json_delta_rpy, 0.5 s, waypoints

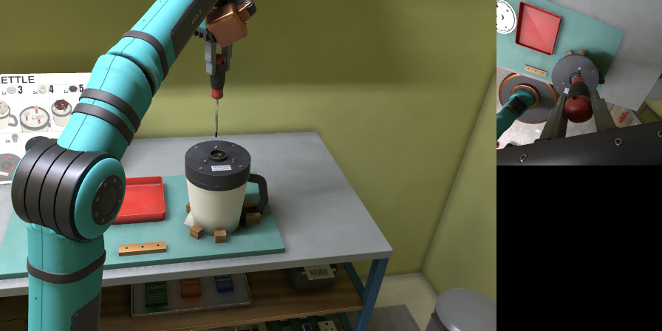R 424 -530 421, 0 0 -100, 15 -99 0, 31. Base. Camera -412 10 811, 67 -51 -54, -57 -82 7

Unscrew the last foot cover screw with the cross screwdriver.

{"arm": {"position": {"x": -0.4, "y": 1.6, "z": -29.5}, "rotation": {"roll": -0.2, "pitch": -0.4, "yaw": 11.0}, "grip": 0.20}, "base": {"forward": 0.0, "left": -0.1, "turn_left": 0.0}}
